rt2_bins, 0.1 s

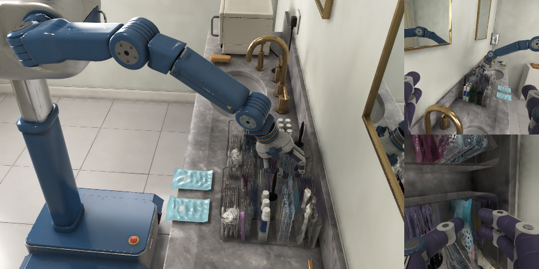R 802 -363 122, 50 7 -87, 87 -1 50, 17, tips 0 -18 146, 12 16 147, -12 16 146. L 627 342 422, 33 -94 -6, -94 -33 3, 126, tips 0 75 145, 12 -74 147, -12 -74 147. Camera 634 -1136 845, -7 78 -62, 100 9 0

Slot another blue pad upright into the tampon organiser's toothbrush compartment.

0 129 128 129 126 127 126 220 128 128 128 128 128 128 128 128 128 128 128 128 128 128 128 0 128 128 128 128 128 128 128 128 128
